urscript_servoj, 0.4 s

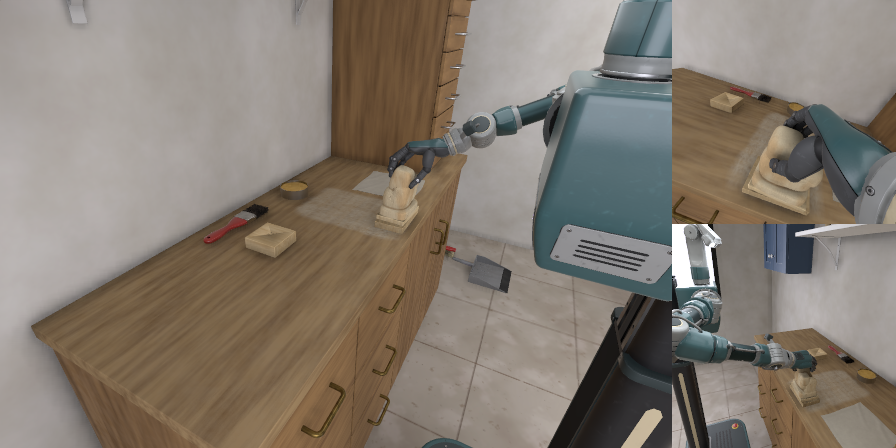R joints 70 110 -98 126 121 -6 -15, 401 -331 135, 29 43 -85, 95 -3 31, 42, tips 16 20 124, 20 77 125, 4 77 125, -13 77 121, -28 73 109. Torso joints 691. Camera 139 541 491, 41 -77 -49, -88 -47 2
servoj([1.2271, 1.9268, -1.7051, 2.2031, 2.1056, -0.1029, -0.2537])
rq_move(143)
set_thumb([0.016, 0.020, 0.124])
set_index([0.020, 0.077, 0.125])
set_middle([0.004, 0.077, 0.125])
set_ring([-0.013, 0.077, 0.121])
set_little([-0.028, 0.073, 0.109])
set_torso([0.691])

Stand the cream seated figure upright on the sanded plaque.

servoj([1.2309, 1.9290, -1.7118, 2.2028, 2.1066, -0.1046, -0.2583])
rq_move(141)
set_thumb([0.016, 0.018, 0.124])
set_index([0.020, 0.079, 0.125])
set_middle([0.004, 0.078, 0.125])
set_ring([-0.013, 0.078, 0.121])
set_little([-0.028, 0.074, 0.109])
